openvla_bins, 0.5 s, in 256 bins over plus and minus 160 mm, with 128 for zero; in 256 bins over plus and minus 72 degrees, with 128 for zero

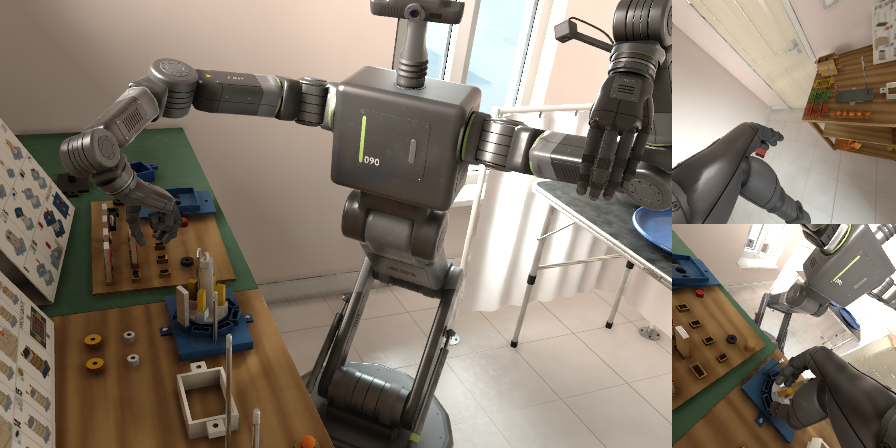R -348 26 1231, -9 88 47, 80 -21 56, 24, tips 15 28 125, 23 64 125, 6 70 126, -10 40 60, -21 39 55. L 358 -72 915, -8 88 47, 40 -40 82, 96, tips 15 12 123, 21 -106 124, 4 -106 125, -13 -107 122, -28 -104 102. Base. Camera 816, 8 -88 -47

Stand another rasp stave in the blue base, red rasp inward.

49 112 194 126 151 140 61 128 128 128 128 128 128 128 127 128 128 128 130 128 128 130 128 128 128 128 128 128 255 128 128 128 128 128 128 128 128 128 128 128 128 128 128 128 128 128 128
